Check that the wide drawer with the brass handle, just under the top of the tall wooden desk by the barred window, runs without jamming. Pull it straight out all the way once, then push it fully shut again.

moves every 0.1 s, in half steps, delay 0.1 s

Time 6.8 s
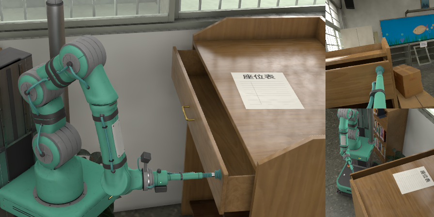C529 R546741583599500515515500401000e448649586

R411502483
R418502485
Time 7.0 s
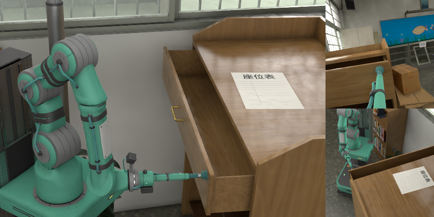C529 R536741582599500515515500401000e443648586

R423500484e458494498
R430500486
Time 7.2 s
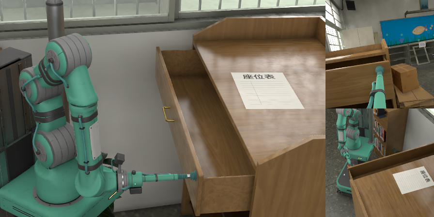C529 R528741581599500515515500401000e439648585

R433500486
R436502486
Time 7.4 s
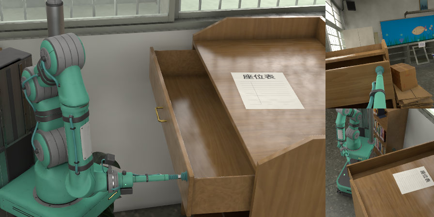C529 R521741580599500515515500401000e435647585

R440500487
R443500487
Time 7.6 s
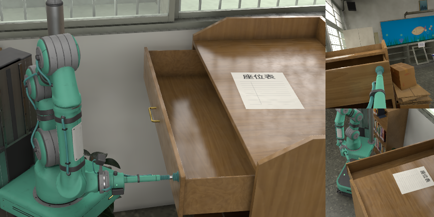C529 R515741579599500515515499401000e432647584

R443502487
R443502487
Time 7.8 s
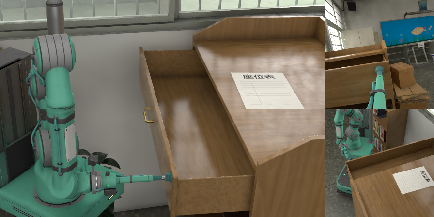C529 R510741578599500515515499401000e430647583

R445500485
R445500485
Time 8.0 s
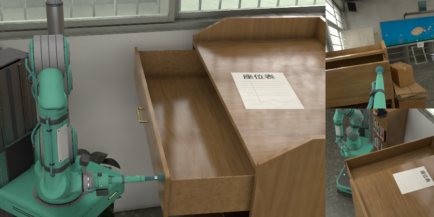C529 R504741577599500515515499401000e427647582

R445500485
R443500487
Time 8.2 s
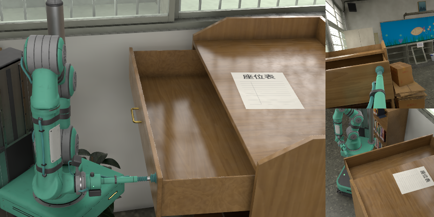C529 R499741577599500515515499401000e424646582

R442500486
R442500486
